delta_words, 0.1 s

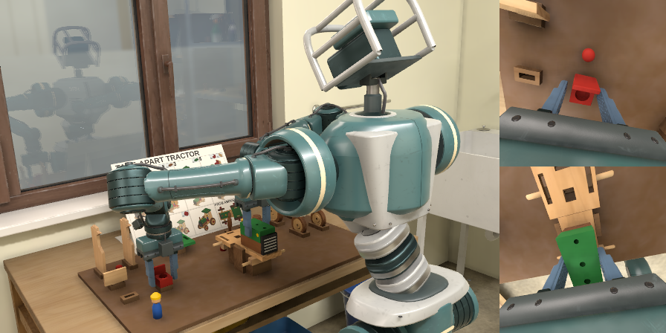R -1 505 1272, -1 100 0, 81 0 59, 49. L -252 598 1193, 0 100 0, 81 0 59, 53. Base. Camera 640, -1 25 97, 100 4 0

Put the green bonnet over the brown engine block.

R down 1 tipaway 0 open 13 L right 0 close 29 B500500500
